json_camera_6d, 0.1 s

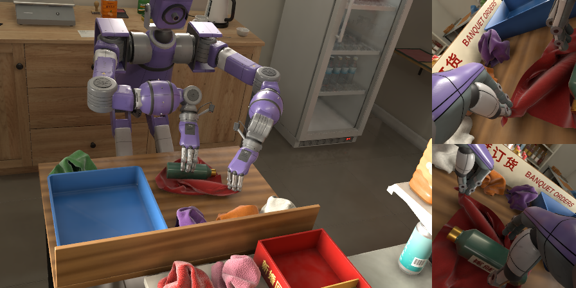R -91 60 1536, -16 84 52, 14 54 -83, 74, tips 15 2 124, 21 92 125, 4 92 125, -13 92 122. L 56 140 1488, -15 84 52, 46 -40 79, 0, tips 13 -41 125, 21 -51 126, 3 -48 126, -12 -47 121. Base. Camera 927, 16 -84 -52
{"right": {"position": [-0.091, 0.060, 1.536], "rotation": [0.978, 0.061, 0.199, 0.136, 0.539, -0.831], "gripper": 0.074, "thumb": [0.015, 0.002, 0.124], "index": [0.021, 0.092, 0.125], "middle": [0.004, 0.092, 0.125], "ring": [-0.013, 0.092, 0.122]}, "left": {"position": [0.056, 0.140, 1.488], "rotation": [-0.876, -0.358, 0.322, 0.456, -0.403, 0.794], "gripper": 0.000, "thumb": [0.013, -0.041, 0.125], "index": [0.021, -0.051, 0.126], "middle": [0.003, -0.048, 0.126], "ring": [-0.012, -0.047, 0.121]}, "base": [0.000, 0.000, 0.000]}

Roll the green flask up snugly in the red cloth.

{"right": {"position": [-0.092, 0.062, 1.537], "rotation": [0.978, 0.060, 0.199, 0.136, 0.538, -0.832], "gripper": 0.072, "thumb": [0.015, 0.004, 0.124], "index": [0.021, 0.090, 0.125], "middle": [0.004, 0.090, 0.125], "ring": [-0.013, 0.090, 0.122]}, "left": {"position": [0.056, 0.140, 1.487], "rotation": [-0.877, -0.358, 0.321, 0.456, -0.404, 0.793], "gripper": 0.000, "thumb": [0.017, -0.059, 0.119], "index": [0.020, -0.041, 0.122], "middle": [0.004, -0.043, 0.123], "ring": [-0.012, -0.047, 0.121]}, "base": [0.000, 0.000, 0.000]}
